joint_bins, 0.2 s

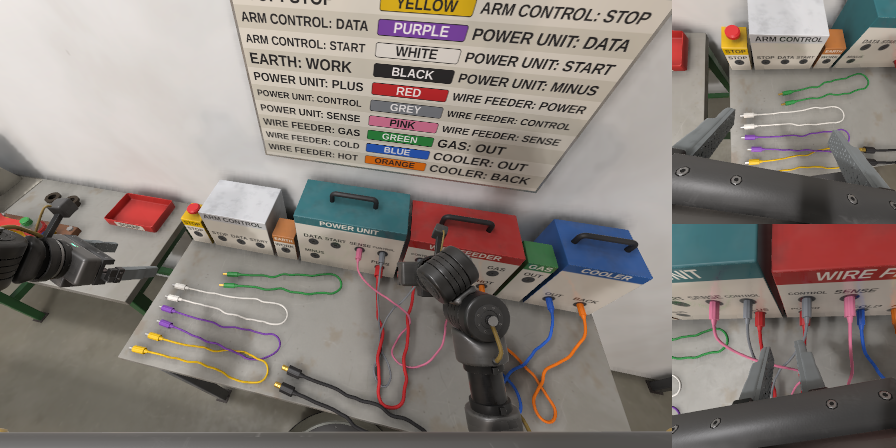R joints 1 0 -7 125 -30 -98 36, 466 -185 208, 49 0 -87, -1 -100 0, 26. L joints 2 76 -3 127 -61 -16 91, 439 417 315, 51 -27 -82, -48 -88 0, 110. Torso joints 930. Base. Head 0 51. Camera 126 0 820, 62 0 -78, 0 -100 0

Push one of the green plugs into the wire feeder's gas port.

128 128 128 128 128 128 128 60 128 128 128 127 128 129 127 255 128 128 128 151 128 128
